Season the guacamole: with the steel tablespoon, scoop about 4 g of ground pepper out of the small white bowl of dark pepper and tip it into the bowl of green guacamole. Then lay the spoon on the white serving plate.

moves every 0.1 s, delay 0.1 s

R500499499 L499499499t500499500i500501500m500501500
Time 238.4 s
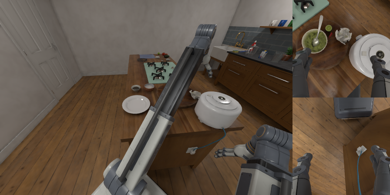C538 R608638291501600500423501564126t500425646i512574647m488574647e593587273 L581562392530588537577501436126t500575645i512426647m488426647e550525355

L500503504501499501500t500491500i500509500m500509500
L501509511503497502500t500488500i500512500m500512500
R499499500 L501519523507494504500t500489500i500511500m500511500
L501529535512491507500t500492500i500511500m500511500
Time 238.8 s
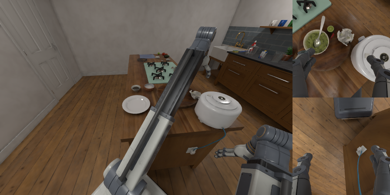C538 R608638291500600500423501564126t500425646i512574647m488574647e593587273 L581565396527587541579504439112t500565646i512436647m488436647e551527356

L501536544516490510500t500493500i500511500m500511500
L501540548519491513500t500494500i500511500m500511500
L503542549523493516500t500494500i500511500m500511500
L505542548527495518500t500494500i500511500m500511500
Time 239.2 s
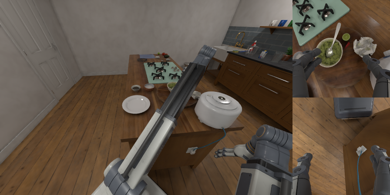C538 R608638291500600500423501564126t500425646i512574647m488574647e593587273 L581581415507577563583530454091t500557646i512449647m488449647e561544361

L510539542529499520500t500493500i500511500m500511500
L515535535528504521500t500492500i500511500m500511500
L517528523523506518500t500491500i500511500m500511500
L515519512517506513500t500491500i500505500m500505500
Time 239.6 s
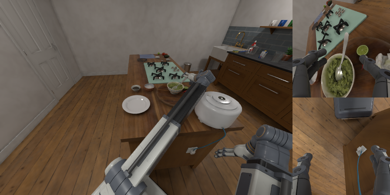C538 R608638291500600500423501564126t500425646i512574647m488574647e593587273 L586597433490546588569567473070t500549646i512461647m488461647e574573363

L510510505510504508500t500491500i500505500m500505500
L504503501504502503500t500491500
Lt500498499i500504499m500504499
Lt500487498i500512498m500512498
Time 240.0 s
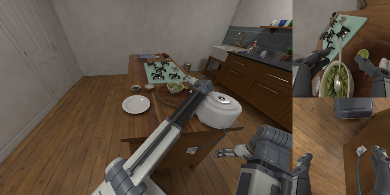C538 R608638291500600500423501564126t500425646i512574647m488574647e593587273 L590601436490534593561576478054t500538646i512467647m488467647e578586362

Lt500497500i500502500m500502500
Lt500487498i500507499m500507499
Lt500501501i500495501m500495501
L498497499t500502500
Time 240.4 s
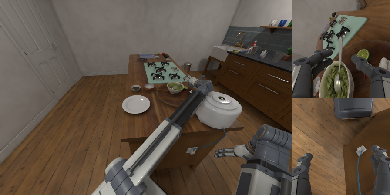C538 R608638291500600500423501564126t500425646i512574647m488574647e593587273 L590601436490534593561576478038t500529645i512474646m488474646e578586362

Lt500505501i500494501m500494501
Li500497500m500497500
hold
hold
L499500506500499501500t500496500i500504500m500504500
